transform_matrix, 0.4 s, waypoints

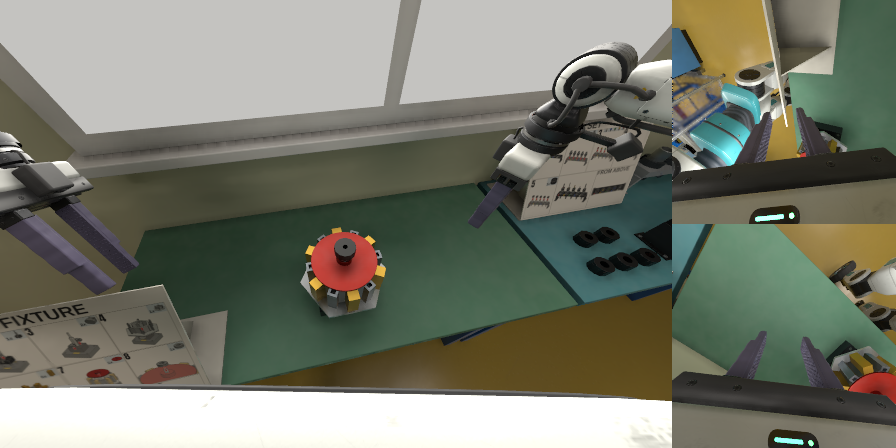R 467 -313 240, 0 1 -100, -68 73 1, 58. L 289 336 295, -38 -44 -81, 85 18 -50, 42. Base. Head 1 52. Camera 145 1 605, 62 1 -79, 2 -100 0
right matrix: -0.732 -0.681 -0.004 0.467 -0.681 0.732 0.007 -0.313 -0.002 0.008 -1.000 0.240; gripper: 0.058
left matrix: -0.365 0.848 -0.385 0.289 0.882 0.182 -0.436 0.336 -0.299 -0.498 -0.814 0.295; gripper: 0.042
base: 0.000 0.000 0.000
head: 0.016 0.907

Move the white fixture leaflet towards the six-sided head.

right matrix: -0.733 -0.681 -0.004 0.476 -0.681 0.733 -0.005 -0.346 0.006 -0.001 -1.000 0.239
left matrix: -0.364 0.848 -0.385 0.289 0.882 0.181 -0.435 0.337 -0.299 -0.498 -0.814 0.295
